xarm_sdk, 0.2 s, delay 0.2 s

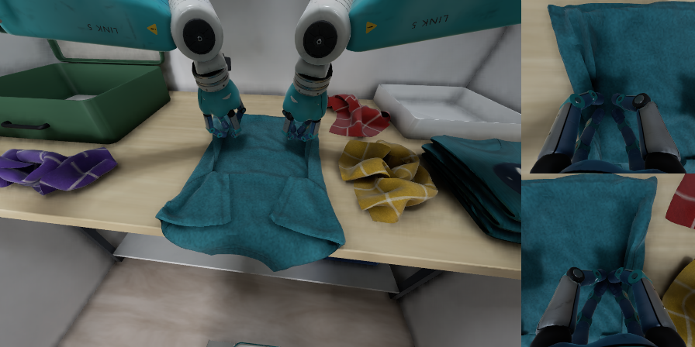R 553 -44 849, 35 3 -94, -68 -68 -28, 10, tips 0 -13 121, 9 0 120, 0 10 120, -10 0 120. L 559 118 848, 34 -5 -94, 64 -72 27, 19, tips 0 16 123, 17 0 123, 0 -17 123, -16 0 123. Base. Head 5 42. Camera 160 7 1069, 74 7 -67, 9 -100 0
right.set_servo_cartesian([552.7, -43.6, 848.9, -163.6, -12.5, -48.9])
right.set_gripper_position(65)
right.move_thumb(0.0, -12.7, 121.0)
right.move_index(8.9, 0.0, 120.1)
right.move_middle(0.0, 10.4, 119.9)
right.move_ring(-10.3, 0.0, 120.1)
left.set_servo_cartesian([558.8, 118.3, 848.0, 163.9, -12.4, 45.0])
left.set_gripper_position(129)
left.move_thumb(0.0, 16.0, 122.8)
left.move_index(16.6, 0.0, 122.9)
left.move_middle(0.0, -16.6, 123.0)
left.move_ring(-16.3, 0.0, 122.7)
base.move(0.0, 0.0, 0.0)
head.move(5.1, 41.9)

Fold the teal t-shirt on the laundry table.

right.set_servo_cartesian([548.2, -38.3, 832.2, -162.2, -13.1, -49.1])
right.set_gripper_position(133)
right.move_thumb(0.0, -17.4, 123.3)
right.move_index(16.5, 0.0, 123.2)
right.move_middle(0.0, 16.4, 122.9)
right.move_ring(-17.3, 0.0, 123.4)
left.set_servo_cartesian([552.9, 112.6, 831.1, 162.6, -13.2, 45.3])
left.set_gripper_position(134)
left.move_thumb(0.0, 16.1, 122.9)
left.move_index(16.6, 0.0, 123.1)
left.move_middle(0.0, -16.6, 123.1)
left.move_ring(-17.0, 0.0, 122.9)
head.move(5.0, 41.8)
